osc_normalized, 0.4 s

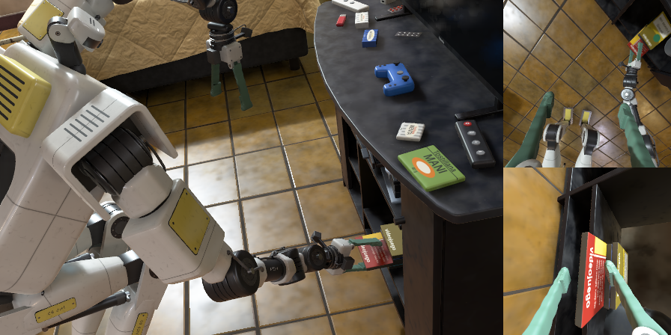R 792 -336 10, 85 -12 -51, 50 -7 86, 69. L 620 -28 540, -9 0 -100, 0 -100 0, 124. Camera -103 -1195 1254, 44 69 -57, 76 -63 -18

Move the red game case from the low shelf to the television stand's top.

[-0.032, 0.051, 0.051, -0.033, -0.300, 0.000, 0.49, 0.000, 0.000, 0.000, 0.000, 0.000, 0.000, -1.00]
